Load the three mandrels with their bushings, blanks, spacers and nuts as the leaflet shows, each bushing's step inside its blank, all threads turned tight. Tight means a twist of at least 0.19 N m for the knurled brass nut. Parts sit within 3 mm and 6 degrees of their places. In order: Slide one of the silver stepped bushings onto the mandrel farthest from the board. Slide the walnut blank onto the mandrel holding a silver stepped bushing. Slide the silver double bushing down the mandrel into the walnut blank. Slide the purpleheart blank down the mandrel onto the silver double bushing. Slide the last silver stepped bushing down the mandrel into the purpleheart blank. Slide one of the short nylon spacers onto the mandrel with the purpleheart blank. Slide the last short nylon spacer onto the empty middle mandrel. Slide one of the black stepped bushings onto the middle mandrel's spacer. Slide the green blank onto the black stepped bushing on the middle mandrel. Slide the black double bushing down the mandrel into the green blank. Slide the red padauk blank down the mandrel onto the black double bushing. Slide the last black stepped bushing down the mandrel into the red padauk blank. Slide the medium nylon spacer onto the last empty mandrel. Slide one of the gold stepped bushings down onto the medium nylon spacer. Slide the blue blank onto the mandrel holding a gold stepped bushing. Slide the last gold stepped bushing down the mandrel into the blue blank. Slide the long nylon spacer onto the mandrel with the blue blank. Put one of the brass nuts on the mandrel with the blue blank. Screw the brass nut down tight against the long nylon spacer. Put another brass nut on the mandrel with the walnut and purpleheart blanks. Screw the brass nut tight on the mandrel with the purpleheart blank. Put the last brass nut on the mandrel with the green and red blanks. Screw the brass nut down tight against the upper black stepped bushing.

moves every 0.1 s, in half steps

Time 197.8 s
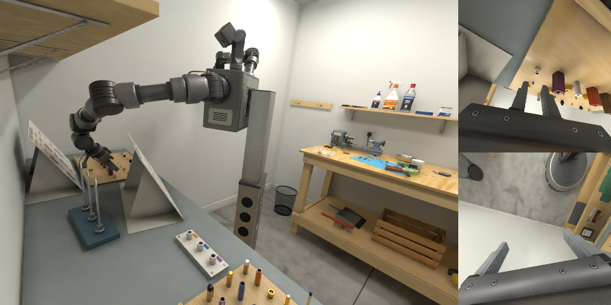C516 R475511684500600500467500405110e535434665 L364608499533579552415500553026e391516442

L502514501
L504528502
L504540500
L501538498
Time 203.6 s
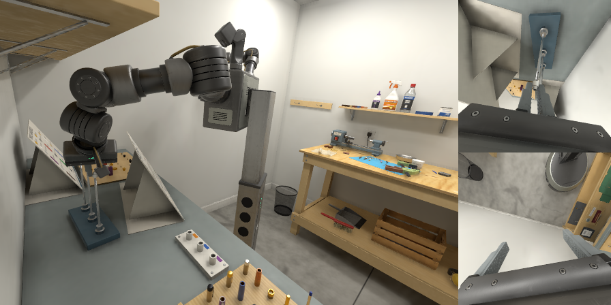C516 R475511684500600500467500405110e535434665 L407567393468579553415500448012e486491380

hold
L500502500
L501504498
L501508498
L500510500
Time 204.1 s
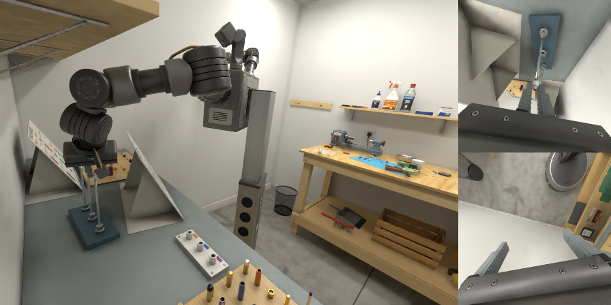C516 R475511684500600500467500405110e535434665 L407568393468579553415500448012e486492380

L500512500
L500510500
hold
L500504500
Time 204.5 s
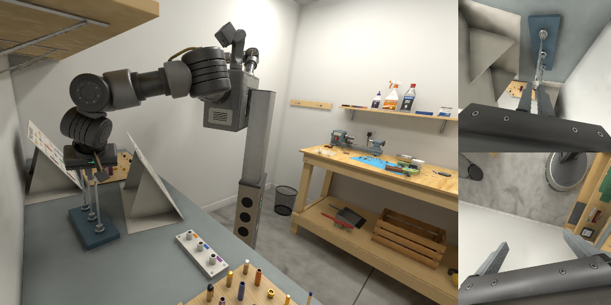C516 R475511684500600500467500405110e535434665 L407570393468578553415500448012e485492380

hold
hold
hold
L500518500
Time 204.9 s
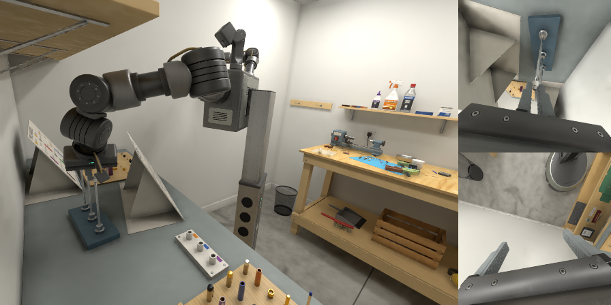C516 R475511684500600500467500405110e535434665 L407570393468579553415500448012e485492380

L499542502
L499572502
L499592502
L499602502
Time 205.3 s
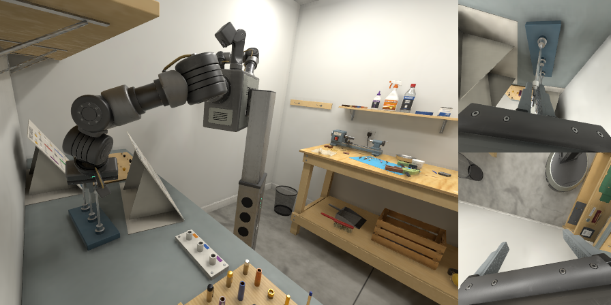C516 R475511684500600500467500405110e535434665 L406582393468578553415500448012e482497379

L500604500
L500600500e466546503
L500594500497498501500e470544504
L500570500e479536504
